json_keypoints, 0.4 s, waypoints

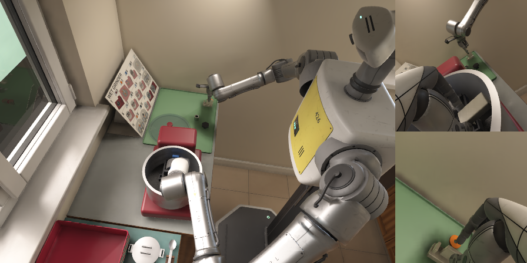R 417 -614 72, 0 -1 -100, 0 -100 1, 9, tips 16 33 134, 17 68 136, 7 47 80, -11 43 71. L 480 10 193, -3 -21 -98, -6 98 -21, 8, tips 16 -33 134, 17 -67 135, 7 -48 68, -11 -47 60. Base. Camera 433 550 1101, 2 -65 -76, -99 -12 8
{"right": {"points": [417.1, -612.9, 192.1, 417.2, -599.3, 72.0, 417.2, -627.8, 72.1], "thumb": [15.7, 33.0, 133.9], "index": [16.6, 68.4, 135.5], "middle": [7.1, 47.1, 80.3], "ring": [-10.6, 43.5, 70.8]}, "left": {"points": [483.1, 35.7, 309.7, 479.0, 23.7, 189.5, 480.7, -3.9, 195.5], "thumb": [15.7, -33.1, 133.7], "index": [16.6, -66.7, 135.4], "middle": [7.4, -48.5, 68.1], "ring": [-10.7, -47.0, 60.1]}, "base": [0.0, 0.0, 0.000]}

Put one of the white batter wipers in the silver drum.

{"right": {"points": [416.9, -612.7, 181.1, 416.7, -599.0, 61.0, 416.9, -627.6, 61.2], "thumb": [15.7, 32.2, 134.3], "index": [16.6, 68.2, 135.7], "middle": [7.1, 47.1, 80.4], "ring": [-10.5, 43.5, 70.9]}, "left": {"points": [483.8, 37.0, 306.0, 478.9, 20.3, 186.9, 480.0, 0.8, 191.2], "thumb": [18.7, -62.0, 122.6], "index": [22.7, -36.0, 121.7], "middle": [7.3, -48.0, 68.6], "ring": [-10.6, -46.4, 60.3]}, "base": [0.1, 0.1, 0.000]}
